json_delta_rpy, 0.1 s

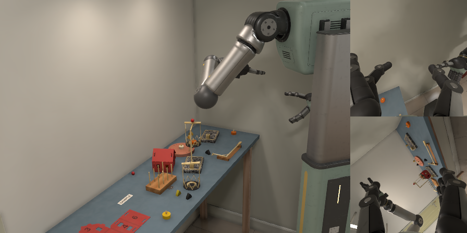R 313 -65 268, 56 75 -34, -61 10 -79, 126, tips 0 -75 145, 23 74 147, 0 74 147, -23 74 147. L 449 76 449, 35 -90 -27, -94 -34 -8, 82, tips 0 55 145, 23 -102 129, 0 -45 147, -23 -102 129. Base. Camera -1167 870 871, 91 -20 -35, -23 -97 -5

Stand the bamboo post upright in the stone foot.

{"left": {"position": {"x": -1.6, "y": 4.1, "z": -15.6}, "rotation": {"roll": 2.0, "pitch": 0.5, "yaw": 1.7}, "grip": 0.51, "thumb": {"thumb_x": 0.0, "thumb_y": -1.9, "thumb_z": 0.6}, "middle": {"middle_x": 0.0, "middle_y": 4.2, "middle_z": 0.0}}}
